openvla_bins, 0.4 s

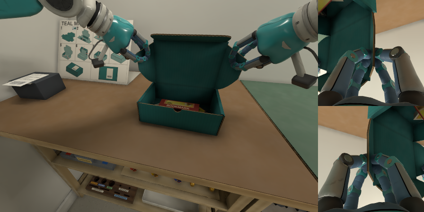R 202 -116 320, -27 10 96, -86 -48 -18, 5, tips 0 -10 122, 6 0 123, 0 9 122, -7 0 123. L -44 -153 377, 61 25 75, -79 23 57, 3, tips 0 10 121, 5 0 122, 0 -7 122, -8 0 122. Base. Head 13 34. Camera 257, 0 -83 -56

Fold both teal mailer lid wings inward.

115 134 125 139 186 176 0 128 127 130 128 128 128 128 129 129 127 128 129 135 137 116 133 65 70 0 128 128 128 128 128 128 128 128 128 128 128 128 128 128 128 128 128
